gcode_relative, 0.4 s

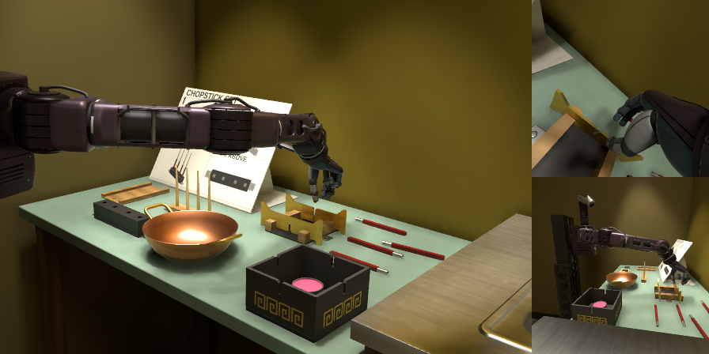R 595 -466 80, 0 1 -100, 97 -25 0, 26, tips 12 20 105, 20 59 106, 5 58 105, -8 34 56, -18 33 50. Base. Camera -622 -954 502, 85 44 -28, 47 -88 2

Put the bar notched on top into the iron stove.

G91 G1 X-1.5 Y0.2 Z-2.5 A0.0 B0.0 C0.0 S23.7
M100 (thumb) 0.0 3.1 0.0
M100 (index) 0.0 -3.1 0.0
M100 (middle) 0.0 -2.6 0.0
